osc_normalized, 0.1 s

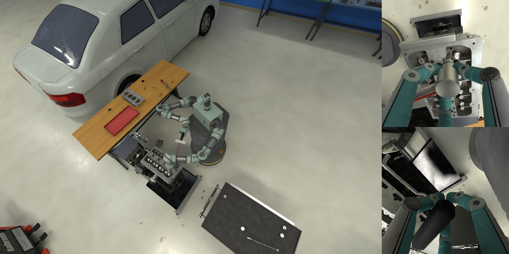R 323 -48 949, 25 0 -97, -59 79 -15, 4, tips 0 -10 146, 9 5 146, -9 5 147. L 645 199 1021, 14 3 -99, 78 61 13, 14, tips 0 22 145, 11 -7 146, -9 -5 145. Base. Camera 645 712 2515, -24 -44 -87, -79 61 -9

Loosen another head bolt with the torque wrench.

[0.008, 0.005, -0.007, 0.003, 0.007, 0.002, 0.98, 0.000, 0.000, 0.000, 0.000, 0.000, 0.000, 0.000, 0.000, 0.000, 0.008, -0.001, -0.006, 0.004, 0.004, 0.001, 0.60, 0.000, 0.000, 0.000, 0.000, 0.000, 0.000, 0.000, 0.000, 0.000, 0.000, 0.000, 0.000]
